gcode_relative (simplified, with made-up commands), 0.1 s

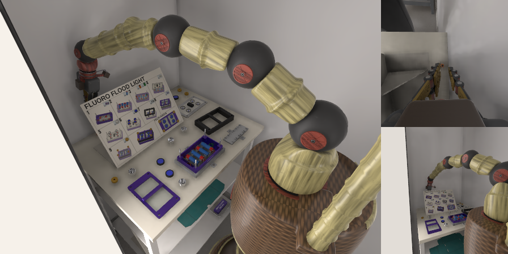R 898 -76 157, 19 12 -97, 93 -32 15, 23. Base. Camera 166 514 775, 29 -70 -66, -93 -38 0

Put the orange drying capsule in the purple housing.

G91 G1 X1.7 Y-0.6 Z-19.4
